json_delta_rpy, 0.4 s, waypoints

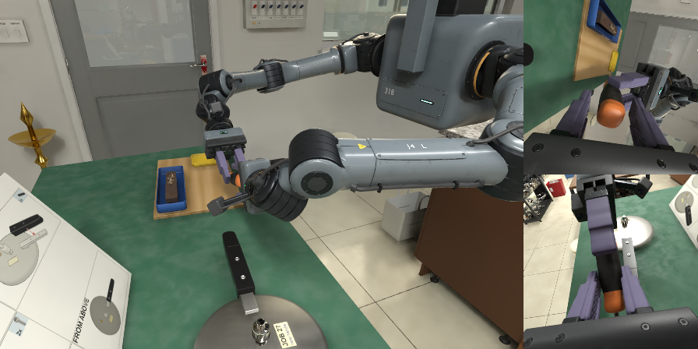R 620 36 170, 4 88 -47, 100 -4 1, 31. L 621 78 177, -4 -94 -35, -1 -35 94, 54. Base. Camera 827 649 499, -36 -81 -45, -91 41 0

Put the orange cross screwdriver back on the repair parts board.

{"right": {"position": {"x": 0.4, "y": -8.9, "z": -4.0}, "rotation": {"roll": 0.0, "pitch": 0.7, "yaw": -0.6}, "grip": 0.00}, "left": {"position": {"x": 1.6, "y": 65.0, "z": 35.0}, "rotation": {"roll": -0.2, "pitch": -0.1, "yaw": 0.0}}, "base": {"forward": 0.1, "left": 0.4, "turn_left": 0.0}}
